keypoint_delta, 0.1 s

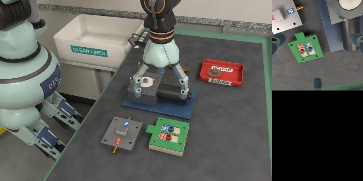R 45 443 527, 0 100 0, 92 0 40, 124, tips 0 -70 147, 60 35 147, -60 35 147. Base. Camera 603, -4 66 75, 100 6 0

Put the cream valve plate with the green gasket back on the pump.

R510502470508500477493499524t500500500i500500500m500500500 B500500500
